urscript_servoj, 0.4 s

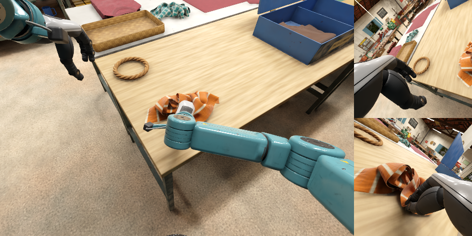R joints 58 12 -79 97 -1 -94 97, 535 -18 19, 27 5 -96, 91 -34 24, 0, tips 14 41 125, 21 47 124, 5 49 126. L joints 67 42 -32 122 48 -106 43, 518 227 262, 8 0 -100, -99 6 -8, 50, tips 15 -14 124, 21 -79 125, 4 -79 125. Torso joints 269. Base. Head 0 52. Camera 158 0 516, 61 0 -79, 0 -100 0
servoj([1.0198, 0.2102, -1.3875, 1.6885, -0.0190, -1.6426, 1.6975]) # right
rq_move(255) # right
set_thumb([0.014, 0.041, 0.125]) # right
set_index([0.021, 0.047, 0.124]) # right
set_middle([0.005, 0.049, 0.126]) # right
servoj([1.1764, 0.7258, -0.5555, 2.1273, 0.8378, -1.8477, 0.7590]) # left
rq_move(122) # left
set_thumb([0.015, -0.014, 0.124]) # left
set_index([0.021, -0.079, 0.125]) # left
set_middle([0.004, -0.079, 0.125]) # left
set_torso([0.269])
set_base([0.000, 0.000, 0.0000])
set_head([0.0003, 0.9093])

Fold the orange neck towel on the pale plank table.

rq_move(254) # right
set_thumb([0.021, 0.083, 0.100]) # right
set_index([0.017, 0.021, 0.109]) # right
set_middle([0.005, 0.033, 0.116]) # right
rq_move(123) # left
set_thumb([0.016, -0.014, 0.124]) # left
